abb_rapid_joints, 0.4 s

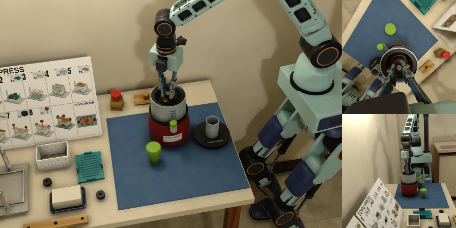R joints 5 29 -13 99 8 53 -70, 514 -121 219, 0 1 -100, 76 -65 0, 17. Torso joints 367. Camera 837 1043 1320, -19 -68 -71, -96 29 -2
MoveAbsJ [4.6,28.5,-12.6,99.2,8.0,53.2,-70.2], vmax, fine, tool0;
g_MoveTo 16.9;
Set_torso [366.7];

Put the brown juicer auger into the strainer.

MoveAbsJ [4.7,29.2,-12.4,99.6,8.1,52.0,-70.3], vmax, fine, tool0;
g_MoveTo 9.4;
